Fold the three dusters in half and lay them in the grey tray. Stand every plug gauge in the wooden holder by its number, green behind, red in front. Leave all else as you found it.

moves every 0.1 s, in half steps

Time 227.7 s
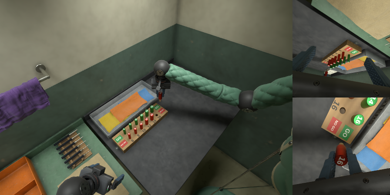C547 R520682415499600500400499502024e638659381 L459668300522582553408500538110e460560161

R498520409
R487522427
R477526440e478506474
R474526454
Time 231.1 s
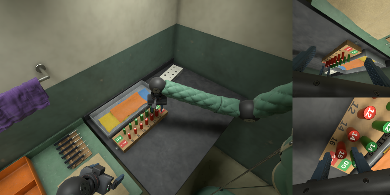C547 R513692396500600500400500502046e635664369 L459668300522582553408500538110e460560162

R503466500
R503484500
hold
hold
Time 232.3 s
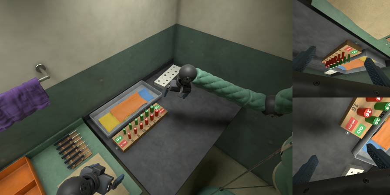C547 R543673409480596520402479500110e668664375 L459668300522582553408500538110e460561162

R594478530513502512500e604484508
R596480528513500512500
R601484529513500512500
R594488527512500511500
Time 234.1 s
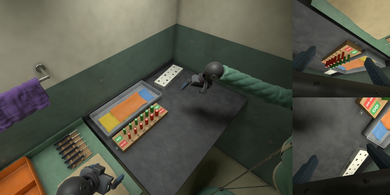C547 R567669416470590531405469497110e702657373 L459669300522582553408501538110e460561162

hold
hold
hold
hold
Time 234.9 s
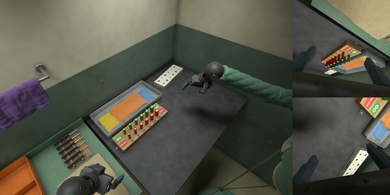C547 R567669416470590531405469497110e702657373 L459668300522582553408500538110e460561162

done
